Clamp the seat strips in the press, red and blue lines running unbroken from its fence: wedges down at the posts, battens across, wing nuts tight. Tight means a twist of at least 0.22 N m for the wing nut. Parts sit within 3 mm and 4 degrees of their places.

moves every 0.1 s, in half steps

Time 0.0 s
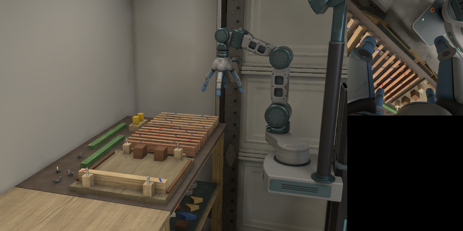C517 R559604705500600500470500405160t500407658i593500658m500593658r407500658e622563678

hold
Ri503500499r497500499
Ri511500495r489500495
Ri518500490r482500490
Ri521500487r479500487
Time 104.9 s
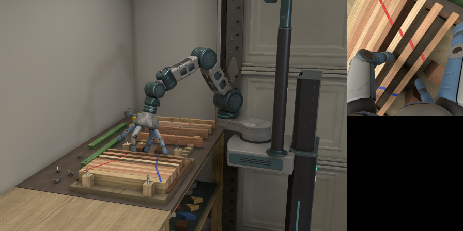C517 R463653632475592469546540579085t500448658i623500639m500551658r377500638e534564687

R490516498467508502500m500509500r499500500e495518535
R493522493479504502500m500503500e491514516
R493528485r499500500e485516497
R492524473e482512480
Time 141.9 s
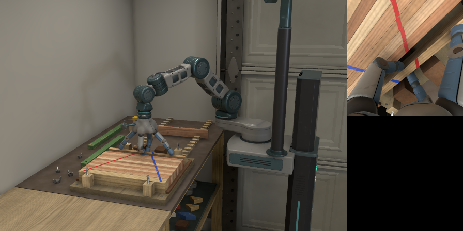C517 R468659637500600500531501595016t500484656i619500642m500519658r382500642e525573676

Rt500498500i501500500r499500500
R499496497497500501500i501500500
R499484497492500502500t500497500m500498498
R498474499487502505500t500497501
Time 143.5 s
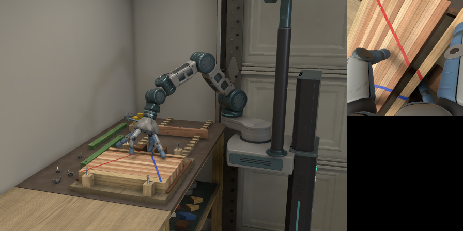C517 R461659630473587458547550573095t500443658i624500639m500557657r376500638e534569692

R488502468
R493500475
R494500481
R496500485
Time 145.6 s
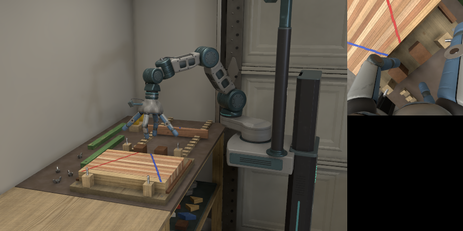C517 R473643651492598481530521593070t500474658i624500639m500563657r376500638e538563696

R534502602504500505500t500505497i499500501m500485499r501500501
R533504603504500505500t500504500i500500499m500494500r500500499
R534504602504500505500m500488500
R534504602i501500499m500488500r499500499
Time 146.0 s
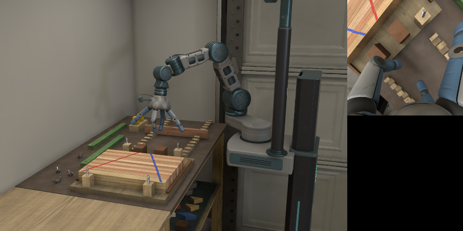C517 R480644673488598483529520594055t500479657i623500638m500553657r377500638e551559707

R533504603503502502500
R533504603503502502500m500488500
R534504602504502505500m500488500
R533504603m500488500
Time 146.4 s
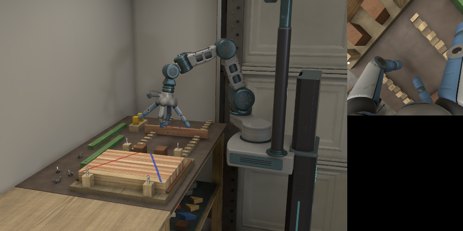C517 R487644695484598485529519594040t500479658i624500638m500538657r376500638e562556716

R533504603502500504500m500488500e549498534
R531504602505500503500m500488500e547502530
R534504602505500503500m500488500
R532504601502502504500t500508496i498500502m500489495r502500502
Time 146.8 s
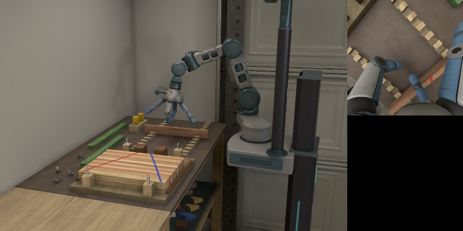C517 R494645714482597487529518594028t500479658i624500638m500526657r376500638e572556722

R532506601502502504500t500518490i494500505m500476486r506500506
R532504598502500504500t500504498i499500501m500494497r501500501
R526502579503500502500t500507497i497500502m500485494r502500502
R519502557t500510494i494500505m500481489r503500503
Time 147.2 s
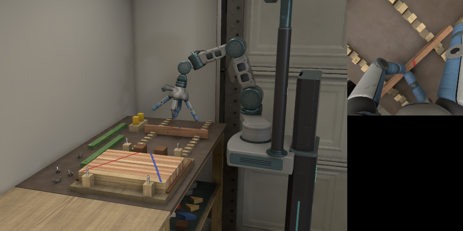C517 R500646735479597488529518594000t500490652i621500641m500509650r379500641e578556727

R509502528502502501500t500490505i503500497m500510507r497500497
hold
R500500500i506500495m500514508r496500496
hold
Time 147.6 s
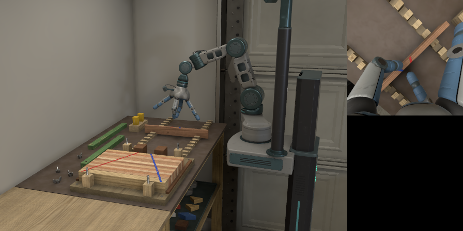C517 R501646737478597489529517594019t500480657i623500639m500518656r377500639e579556728

R500502500501500498500
R498514499506500492500
R496528499510498482500
R494542498514498473500
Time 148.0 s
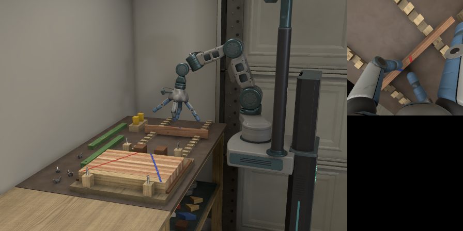C517 R501649738485598492530512595022t500479658i624500638m500520657r376500638e575556728

R496548499515500471500
R497548498512500479500
R498544499508500489500
R502538501
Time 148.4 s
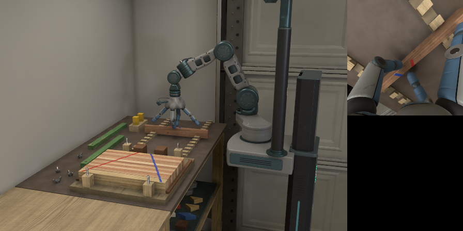C517 R501659738500600500530500595022t500479658i624500638m500520657r376500638e563560726

R500530500
R501516498
hold
hold
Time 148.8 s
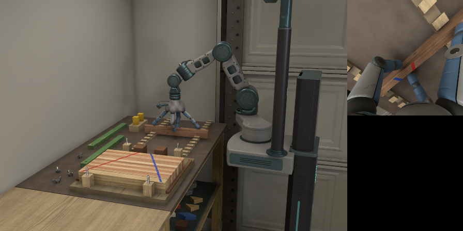C517 R501663737500600500530500595022t500479658i624500638m500520657r376500638e561561726

Rt500505500m500495500
hold
Rt500506500m500495500
Rt500506500m500495500
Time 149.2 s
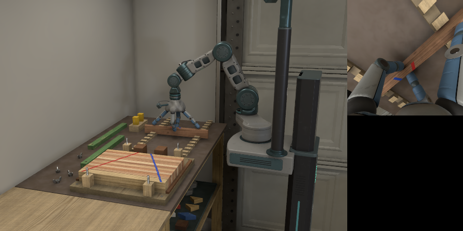C517 R501663737500600500530500595014t500484658i624500638m500517658r376500638e562560726

Rt500506497i499500501m500491496r501500501
Rt500515490i497500503m500476485r504500504
Rt500523483i493500506m500463472r506500505
Rt500525483i493500506m500462470r507500506
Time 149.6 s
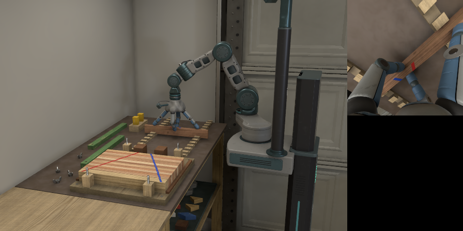C517 R501663737500600500530500595010t500486656i621500641m500515657r380500641e562561726

R500494500i493500506r507500505
R500476500i493500505r507500505
R499452502i493500505r507500505
R500428500i493500505r507500505
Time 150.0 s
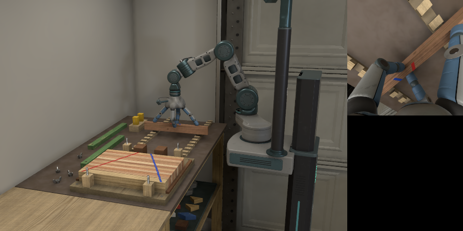C517 R501657738500600500530500595010t500486656i619500643m500515657r382500643e564559726

R498410499
R496398492
R493402478
R483430447497500501500
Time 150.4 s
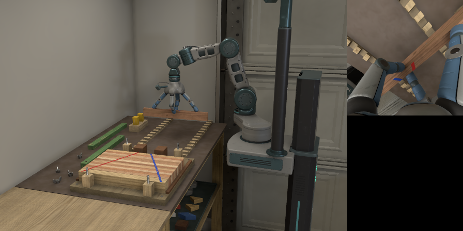C517 R500637734500600500530500595010t500486656i619500643m500515657r382500643e569556724

R472460415496500502500e493504485
R466484398495500504500e483506483
R469496398493500503500e476502478
R465500396493500503500
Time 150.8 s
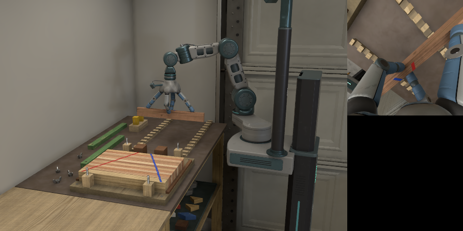C517 R493633714498600497531504595010t500486656i619500643m500515657r382500643e566556720

R464502394495500504500
R467500394495498504500
R467500397495498504500
R467500397493500503500
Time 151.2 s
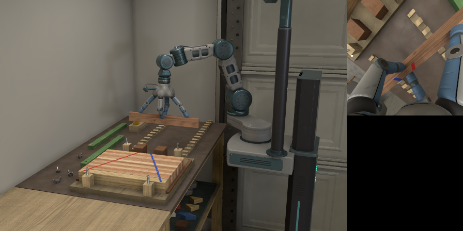C517 R485634691495600493530508595010t500486656i619500643m500515657r382500643e559556713

R467500397492500504500
R467500397494500505500
R465500396495500504500
R465500396495500504500t500524485i493500505m500462470r507500505
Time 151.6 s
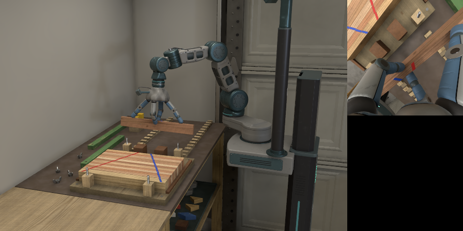C517 R478634669493599490530512595010t500486656i619500643m500515657r382500643e550558705

R467502397495498504500e456516455
R468506399494500505500e456522455
R470518406494500505500
R477542425
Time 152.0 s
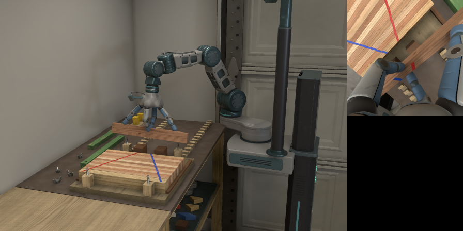C517 R471637648490599486529516594010t500486656i618500643m500515657r382500643e540562695

R482564449
R491576472
R496574485
R498560492
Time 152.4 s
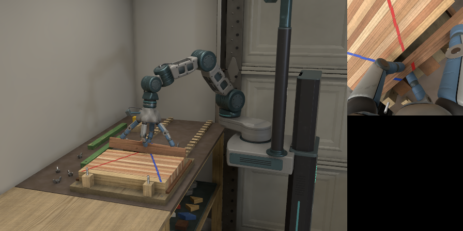C517 R469652642490599486529516594010t500486656i618500643m500515657r382500643e534566689

R499542494
R504522498
R507510497498500499500
R504512498497500493500
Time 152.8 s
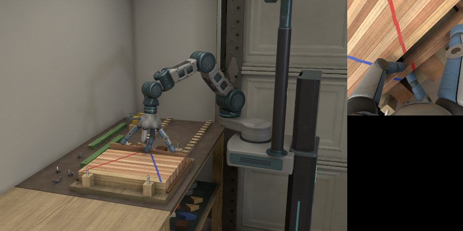C517 R470657641491598485529517594010t500486656i618500643m500515657r382500643e533568688

R499518497497500491500
R498514499497500493500
R499504502
hold
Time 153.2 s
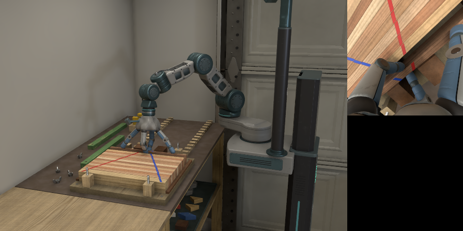C517 R470659641495599484530517594010t500486656i618500643m500515657r382500643e530570687

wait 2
Rt500522486i495500504m500463471r505500504
R500500500t500511494i497500502m500480488r503500502
Rt500499500i499500500m500501500r501500500
Rt500498500i499500500m500502500r501500500
Rt500498500i500500501m500503500
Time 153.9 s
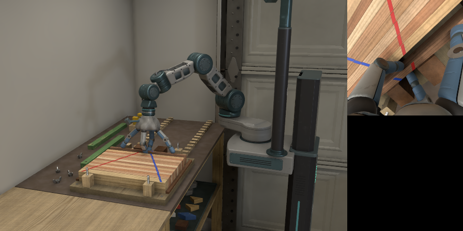C517 R470659641495599484530517594015t500483657i618500642m500517658r382500642e530570687

Ri499500501r501500501
Ri499500501r499500500
R500490500494500501500i499500500
R500474500488500504500r501500501
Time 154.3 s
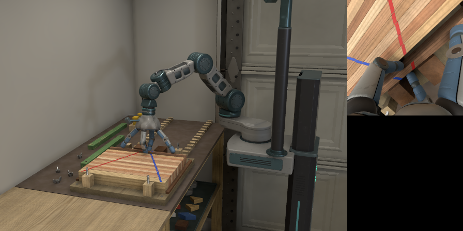C517 R470658641494598481530520593016t500483657i618500643m500518657r381500642e530569688

R496466499489508509500i501500500r501500501
R490470493497520518500t500499500i502500499m500501500r499500499
R486482485499526519500t500486500i504500497m500513500r497500497
R483492486491526516500t500474501i504500497m500525500r496500496
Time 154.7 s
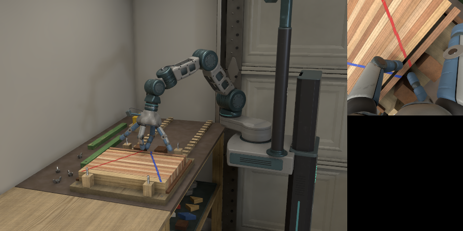C517 R467653638480596479540527587029t500476657i621500641m500524658r380500641e536566690

R481502492478520511500t500467501i503500497m500535500r496500497
R483508493464514507500t500473500m500529500r497500498
R489516495464508502500i502500498e498514535
R492522497474506502500i501500499e496518524
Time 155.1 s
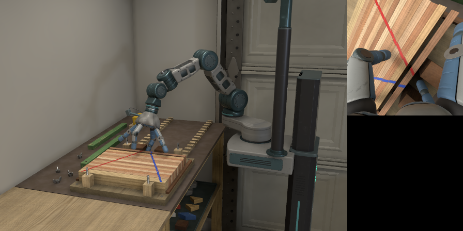C517 R464655637474588462547547575092t500445657i623500639m500555658r376500638e537567695

R494524488487502501500
R492522477494500501500t500499500
R490518469
R492508470
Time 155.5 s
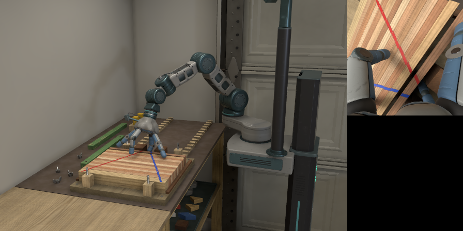C517 R462659632473587458547550573095t500443657i624500638m500557658r376500638e534570693

R493500475
R492498480
R495500487
Rm500496500
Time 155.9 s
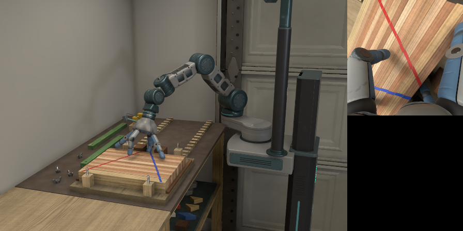C517 R461659629473587459547549573100t500443657i624500638m500562657r376500638e533571691

R500502493m500493500
Rm500492500
Rm500491500
R501486496m500490500
R502464501m500489500
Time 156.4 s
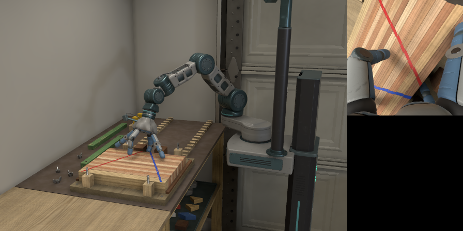C517 R461658629473587459547549573100t500443657i624500638m500562657r376500638e533570691

R506450509500498500500m500488500
R510448517504494498500t500501500m500493500
R516458526513488495500t500512500m500501500
R522468535521482490500m500506500
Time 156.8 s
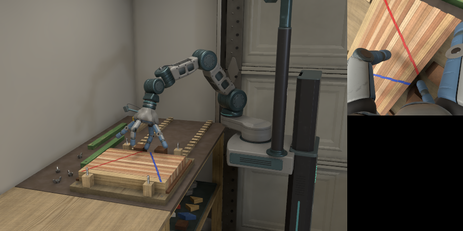C517 R464647633478590463543543579088t500449657i624500638m500556658r376500638e536567693

R525474542526478487500t500512500
R522478545526476487500t500512500m500504500
R518482554525472488500t500512500
R513486565523470492500
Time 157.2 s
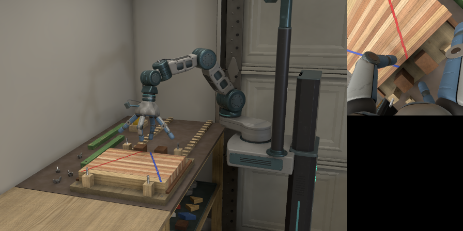C517 R468644642490596475532527591079t500462657i624500638m500561658r376500638e535565694

R502490582518466495500t500505498i498500502m500485499r502500502
R491496596513464499500t500501500i500500499m500494500r499500500e495512535
R483500605509462501500t500499501i501500499m500488500
R481502608508462503500m500488500
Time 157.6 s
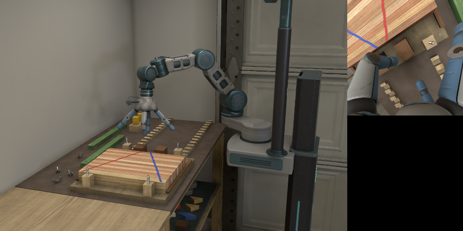C517 R467643662496599483508517598067t500466657i623500639m500553657r376500638e534567700

R477502606508462503500t500499500m500488500
R477504606508462503500m500488500
R477502606508462503500t500505498i499500501m500492498
R479502604508462503500t500516494i494500505m500478492r503500503
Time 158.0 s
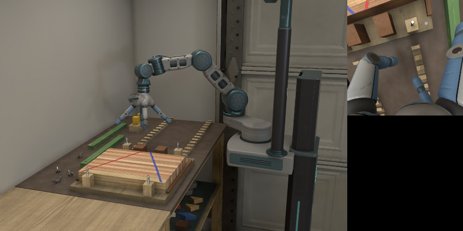C517 R463643684498599487480512597054t500466657i624500638m500539657r376500638e533569709

R479502604508462503500t500502500i499500501m500495499r501500500
R479502604508462503500t500508497i496500503m500483494r502500502e490528539
R479502604508462503500t500490504i503500498m500506504r499500499
R479502604508462503500
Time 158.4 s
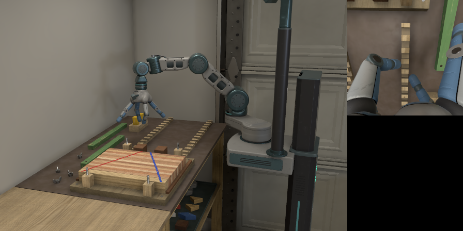C517 R458644710499600493450506586036t500472656i622500640m500527654r377500639e530574717

R479502604509462504500t500491503
R479502604509462504500m500505502r499500499
R479502604507462505500e484548545
R479502604507462505500e479554548
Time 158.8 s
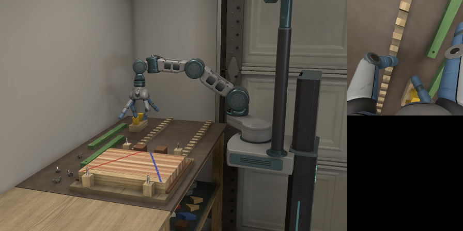C517 R454644729497600497430501571049t500466658i624500638m500534657r377500639e527581726

R477502606508462503500e475556543
R479502604509462504500
R477502603509462504500
R479502604508462503500
